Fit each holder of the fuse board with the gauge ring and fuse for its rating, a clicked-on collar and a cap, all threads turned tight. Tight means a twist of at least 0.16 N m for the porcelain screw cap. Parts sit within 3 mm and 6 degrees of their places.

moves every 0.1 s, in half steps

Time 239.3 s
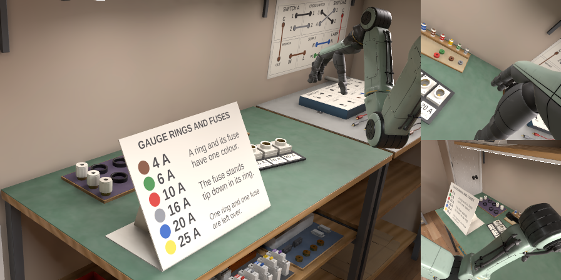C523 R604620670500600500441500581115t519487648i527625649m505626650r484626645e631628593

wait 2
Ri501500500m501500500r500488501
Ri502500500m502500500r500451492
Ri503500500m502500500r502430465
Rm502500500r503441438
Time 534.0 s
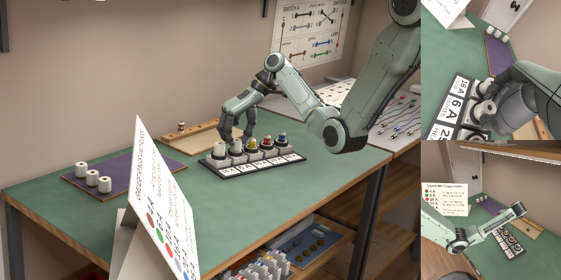C523 R532661638500600500405500467025t520533648i531577650m508578649r487548577e599629581

R500500500500542500500i498487496r500500497
R499500498500562500500r500500497
R500500500501572502500r500500497
R500500500503574500500r500501497
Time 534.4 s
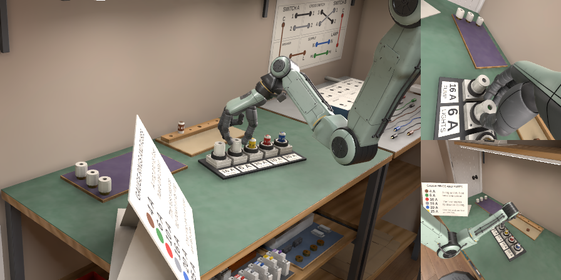C523 R532661637500600499400500510024t520534648i531577650m507578649r487548573e604633570

R500500500502574499500r500501497
R500500500500570500500
R500500500501566502500r500501497
R500500500503566500500
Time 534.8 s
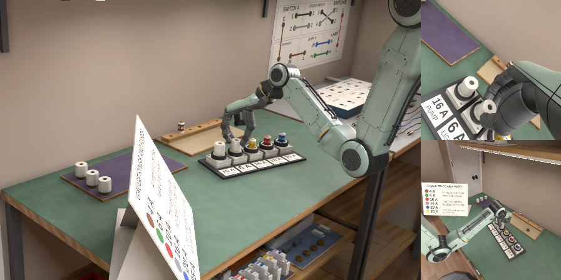C523 R532661637500600500420500560024t520534648i531577650m507578649r487549570e608635560

R500500500502566499500
R501498502500564500500r500502499
R501500502500564500500
R502500503500568500500
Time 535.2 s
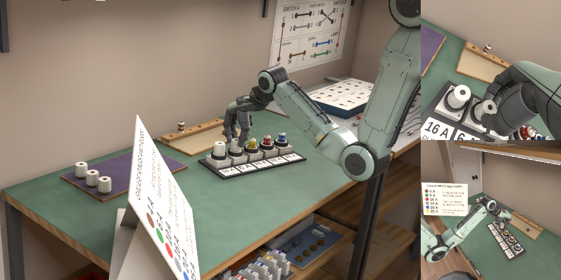C523 R532661637500600500458500591025t517534648i531576649m508579650r487551568e607635557

R504500502502570499500
R504500502502572499500
R504500502499574498500t510525492m500486494
R504500502499576498500
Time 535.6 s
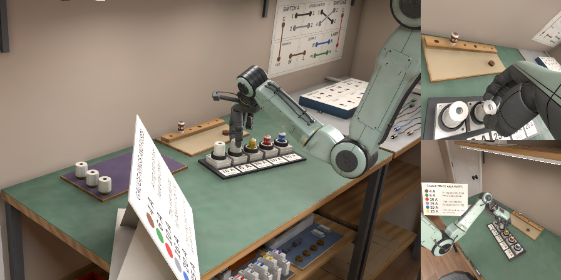C523 R531661637499600501511499599023t512535647i531575649m508578650r487552568e599634560

R506500501499576498500t514525492
R504498499499552498500
R506498498499522498500t519525493m498485495
R503498500499506498500
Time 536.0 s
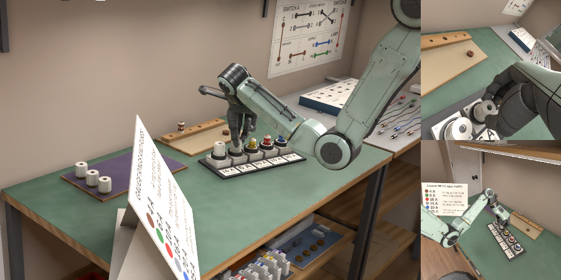C523 R532661638500600501546499589021t510536647i532576649m508576649r487552568e591631564

Rt519525492i497487496m499489496
R500500500t516522494i497489497m500492497
Rt507509499i499495499m500497499
R500500500500500500500t499500500i500500499m500501500
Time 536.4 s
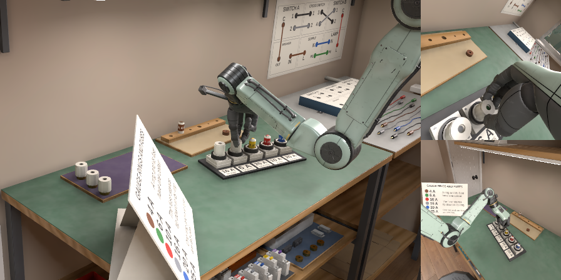C523 R532661638500600501546499589022t512535647i532576650m508575649r487552568e590631564

R500500500498496501500t500499500i500501500
R500500500498490501500m500501500
R500500500500474500500t501499500i500501500m500501500
R499500498500458500500t501498500i500502500m500503500
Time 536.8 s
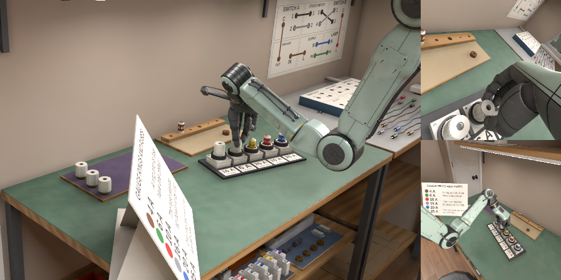C523 R532661638500600500536500593025t511533647i532578650m508577649r487552568e593632563

R499500498500450500500t503495500i500505500m500506500r500499502
R500500500500450500500t505496501i499506500m500507501r500498506
R500502500501450502500t506498501i499504500m501505501r500499506
R500500500501450502500t505499501i499501500r500499507
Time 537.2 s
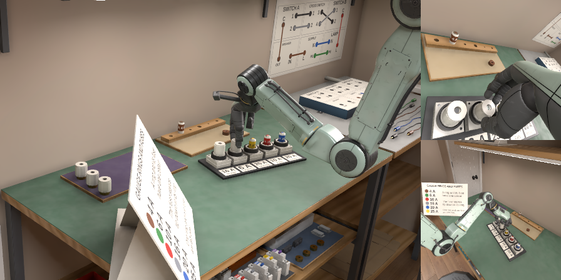C523 R532661638500600500498500600036t516528648i531584650m508584650r487550573e601634559

R500500500500466500500r500499506
Rt502500500r500498505
R500500500501498502500r500499503
hold
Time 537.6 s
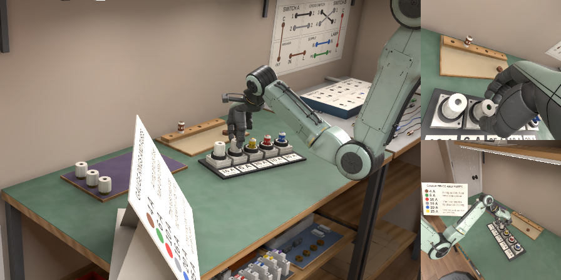C523 R532661638500600501482499598036t519528649i531584650m508584650r487548579e604635558

hold
Rm500499500
Rt500504500i500496500m500495500
R500500500499502498500
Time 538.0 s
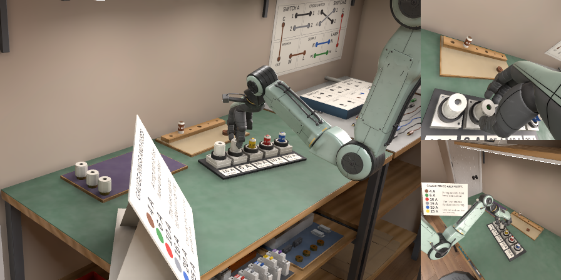C523 R532661638500600501482499598034t519529648i531583650m508583650r487548580e604635558

Rt500504500i500495500m500495500
R498500501500502500500t500499500i500495500m500495500
R500500500501506502500i500498500m500495500
R500500500500514500500t501506499m500498499
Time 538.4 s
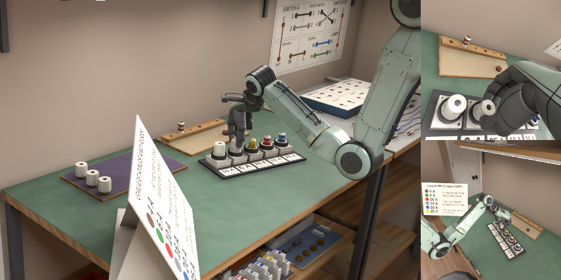C523 R532661638500600500484500599029t519530649i531578650m508578650r487548580e604635558

R499500498500526500500t502517496i499494498m499494497r500500497
R499500498500544500500t503525493i498489497m499490495r500500496
R500500500500560500500t504524493i498489496m499489495
R501500502499568498500t506525492i498488496m499487494r500500497
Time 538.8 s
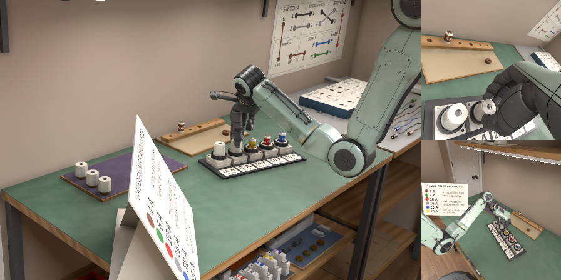C523 R532661637499600501517499599024t514534648i531577649m508578650r487548576e598634560

R503500500499566498500r500500497
R504498499500542500500t513524493r500500497
R500498500500514500500t514524493m500489496r500501497
R500498500t515524493r500501497
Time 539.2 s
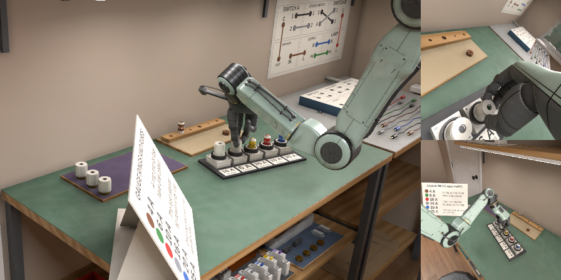C523 R532661638500600500546500589021t511535647i532576649m507576649r487549572e590631564

hold
Rt512518496i497491498m500492497r500500498
Rt504506499i499497499m500497499r500500501
Rt500499500i500500499m499500500
Ri500501500m500501500
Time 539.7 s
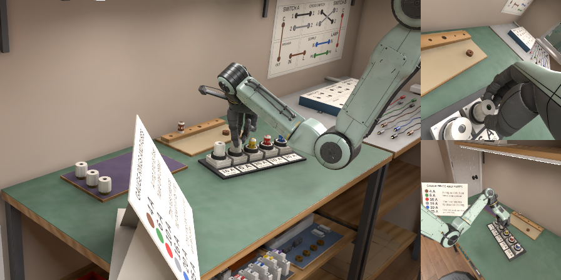C523 R532661638500600500546500589023t510534647i532577649m508576649r487549571e590631564

Rt501500500
Rt501500500i500501500m500501500
Rt501497500i500503500m500503500
Rt504494500i500507500m500507500r500499503
Rt507494501i499506500r500499505
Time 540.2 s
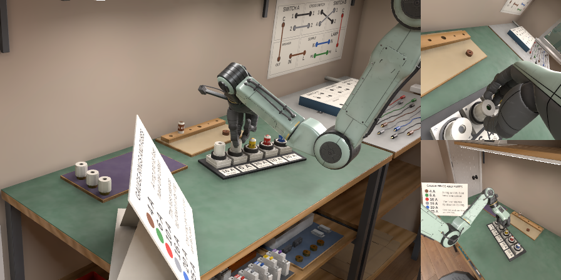C523 R532661638500600500547500588031t511531647i532581649m508581649r487549572e590631564

Rt507496501r500499506
Rt505499501r500500505
Ri500500501
R500498500
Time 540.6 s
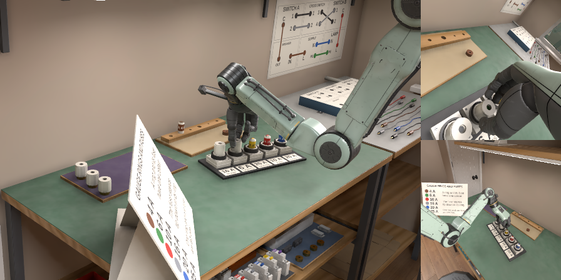C523 R532661638500600500547500588039t518527648i531585650m508585649r487548579e590631564

R500482500r500500501
R500468500t501500500
R498468497500498500500
R490476493500492500500
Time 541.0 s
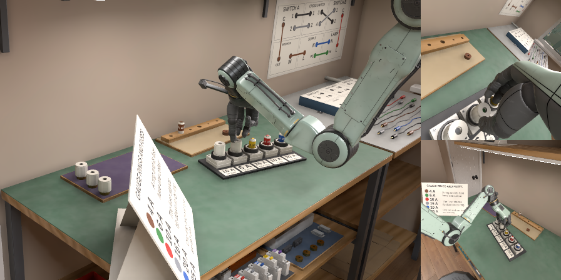C523 R532656637500600500546500589038t519527648i531585650m508585649r487548580e589631565

R469482478500474500500
R448484459500456500500
R435488449500444500500
R430494445500440500500
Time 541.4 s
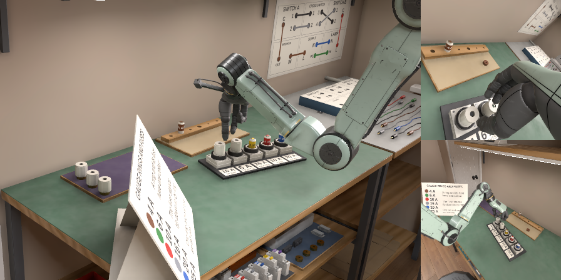C523 R521652630500600500518499598038t519527648i531585650m508585649r487548580e589631562

R429498443500440500500
R427500445498438501500
R425500446498438501500
R427500445498438501500
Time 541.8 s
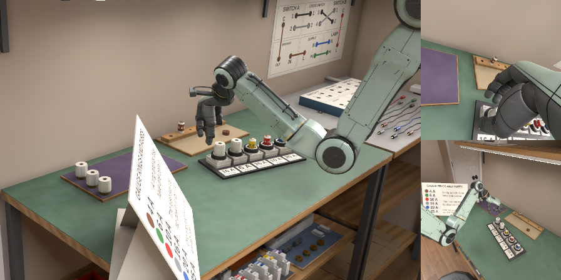C523 R507652619501600500477500597038t519527648i531585650m508585649r487548580e589632559

R427500445500438503500
R427500445500438503500
R428500446498438501500
R427500445498438501500
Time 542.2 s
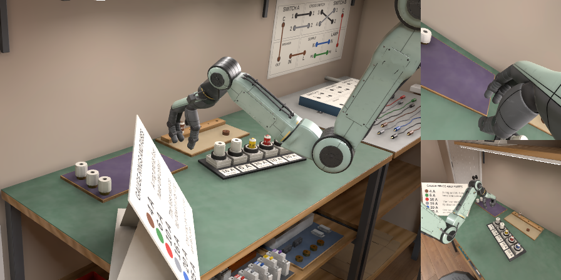C523 R489652605501600501430500572038t519527648i531585650m508585649r487548580e586631559

R426500443497438502500
R427500445497438502500
R426500447500438503500
R428500446498438501500
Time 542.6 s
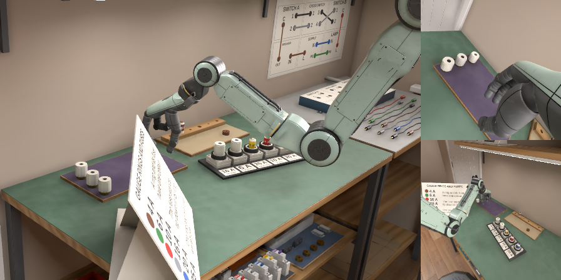C523 R473652592501600501405500531038t519527648i531585650m508585649r487548580e578627561

R427500445498438501500
R425500446498438501500
R427500445497438502500
R428500446497440502500
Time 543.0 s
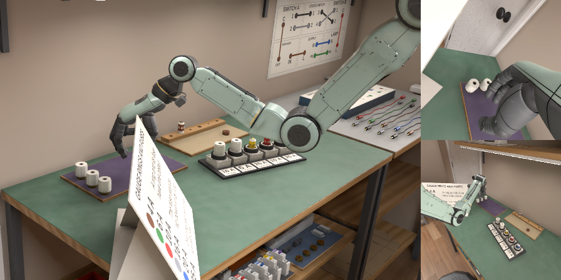C523 R457652580501600501401501484038t519527648i531585650m508585649r487548580e564619564

R434502451498444501500
R441504457498450501500
R450512462498460501500
R465522473498472501500
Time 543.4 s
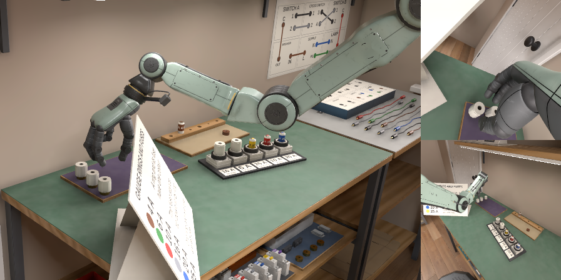C523 R445653571500600501413501451038t519527648i531585650m508585649r487548580e549607566

R482522486498482501500
R494510495
hold
hold
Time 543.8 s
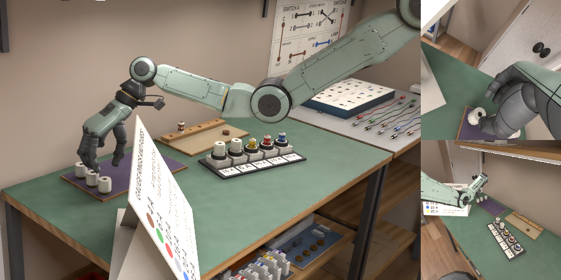C523 R441656568500600500419500441038t519527648i531585650m508585649r487548580e545604567

R500516503
R498534504
R498544504
R500546503
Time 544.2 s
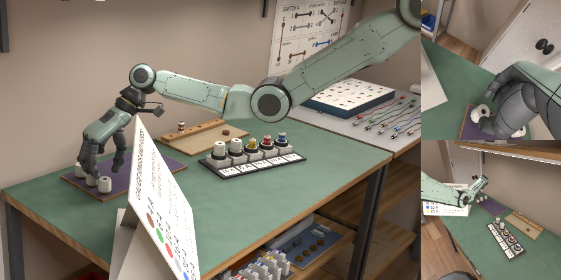C523 R441662568500600500419500442038t519527648i531585650m508585649r487548580e545603567

R500538500
R500522500
R500508500
hold
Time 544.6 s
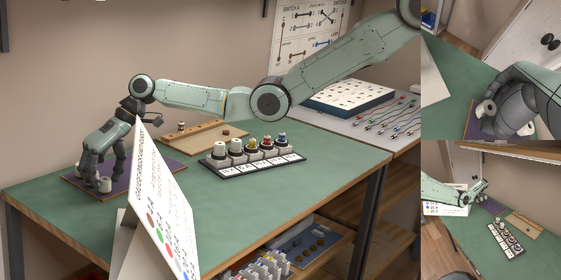C523 R441668568500600500419500442038t519527648i531585650m508585649r487548580e545603567

R500500500
hold
R500500500t500501500i500497499m500499500
Rt500504500i500494499m500496500
Ri500494500
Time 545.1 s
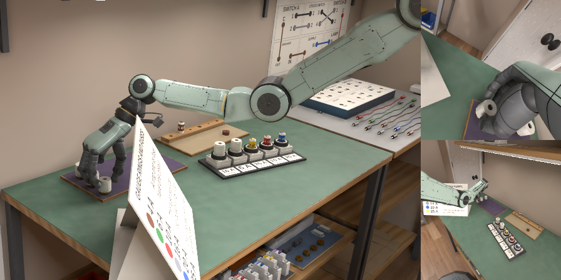C523 R441668568500600500419500442033t520529648i531581649m508582649r487548580e545603567

Rt500504500m500496500
Rt500504500i499496500m500496500
Rt500504500i499495500m500496500
Rt500499500i500499500m500499500
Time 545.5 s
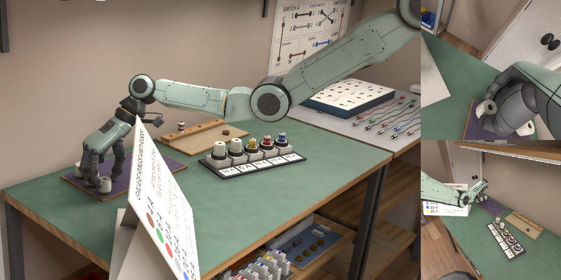C523 R441668568500600500419500442028t519531649i531577650m508579650r487548580e545603567

Rt501507498i500497499m500498499r500500499
Rt501515496i499494498m500495498r500500496
Rt502520495i499491497m500493497
Rr500500496
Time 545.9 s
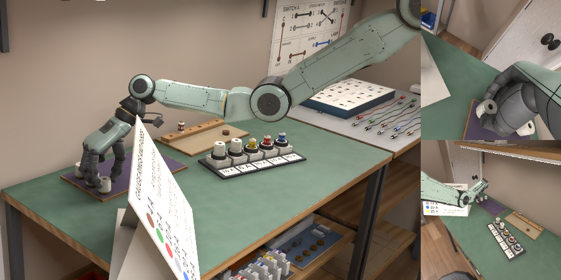C523 R441668568500600500419500442025t519534648i531577650m508578649r487549576e545603567

Ri498490497m500491497r500500497
Rr500500497
Rr500500497
R500498500r500501497
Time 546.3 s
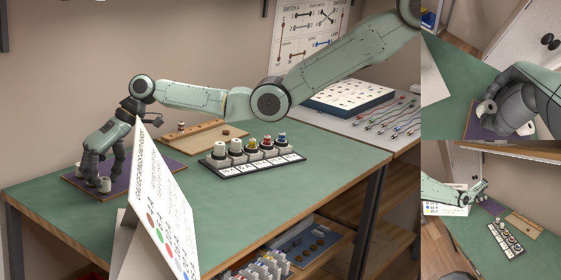C523 R441668568500600500419500442025t519533648i531577650m508578649r487549572e545603567

R500490500
R500480500r500501497
R504462502
R510446507
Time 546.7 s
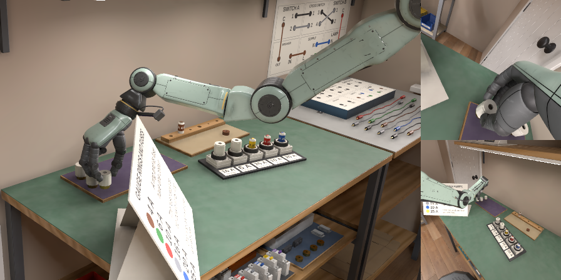C523 R441662569500600500419500442025t519533648i531577650m508578649r487550569e545604567

R527436520500502500500r500501498
R542432534500504500500
R559440546499506498500
R576458556499506498500
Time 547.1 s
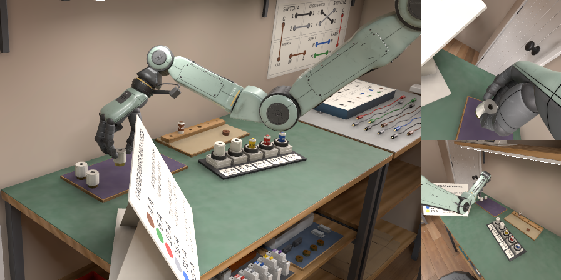C523 R452648577499600500417499445025t519533648i531577650m508578649r487551567e552610569

R582476561499508498500
R585488564499508498500
R587496565500508497500
R587502565500508497500
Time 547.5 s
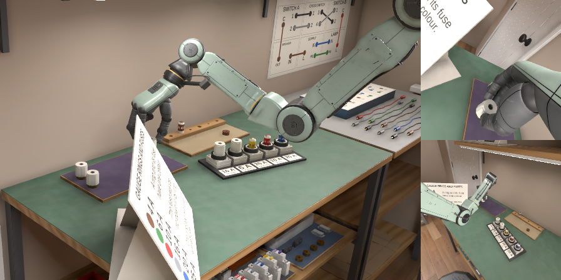C523 R471645591499600500413499450025t519533648i531577650m508578649r487551567e565618573

R587502565499508498500
R587502565499508498500
R586502566500508497500
R585502564500506497500
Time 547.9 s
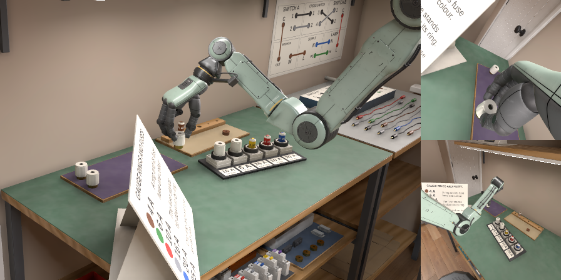C523 R490646605499600500410499456025t519533648i531577650m508578649r487551567e577623576

R586502566500508497500
R587502565500508497500
R587500565499508498500
R586500566499508498500
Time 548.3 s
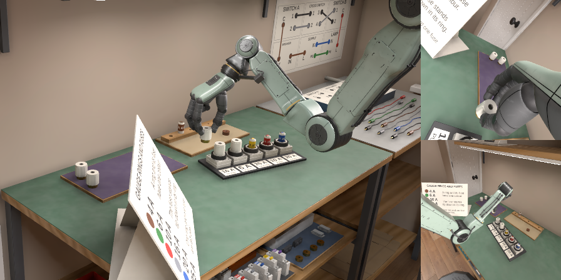C523 R509646620499600500408499461025t519533648i531577650m508578649r487551567e587626579

R586500566500508497500
R586502566500508497500
R586502566499508498500
R587502565502508499500
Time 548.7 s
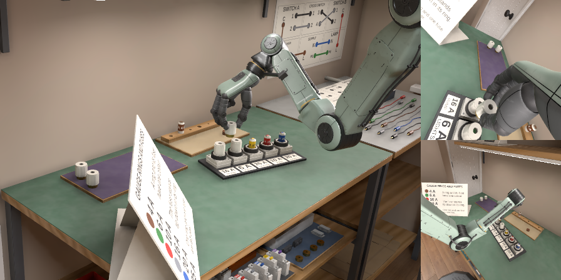C523 R528646634499600500406499467025t519533648i531577650m508578649r487551567e595627583

R585504564502508499500
R579506561499506498500
R560514545500504497500
R537522527500504497500
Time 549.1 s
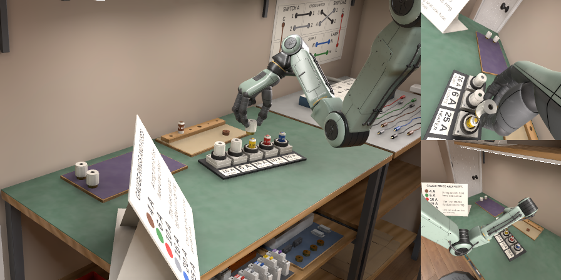C523 R544648646499600500404499471025t519533648i531577650m508578649r487551567e601627587

R517518513t503518495r499501500
hold
hold
R500512500502498499500
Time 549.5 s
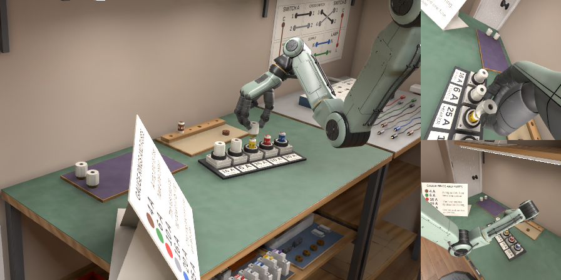C523 R545650647500600500404500472025t519533648i531577650m508578649r486552567e602627587

R502526499500496500500
R502534499500492500500
R500536500501490502500
R500530500501492502500
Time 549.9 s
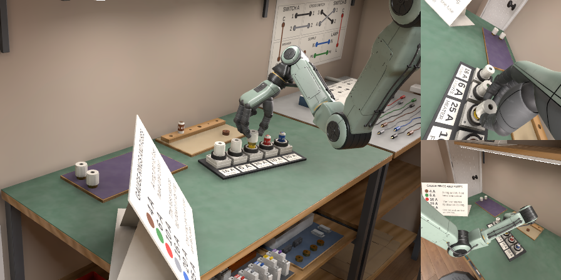C523 R545658646500600500406500466025t520533648i531577650m508578649r486552567e602627586

R500520500
R500508500
hold
hold
R500500500500516500500
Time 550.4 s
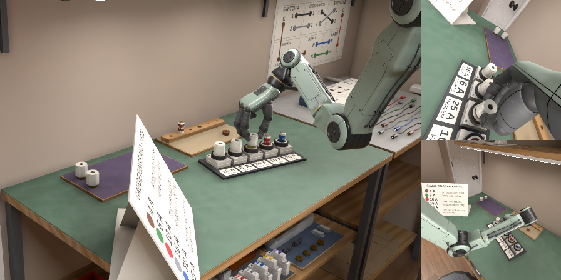C523 R545659646499600500406499465025t520533648i531577650m508578649r486552567e602628585

R500500500500534500500
R500502500500554500500
R500502500500570500500
R500500500502574499500
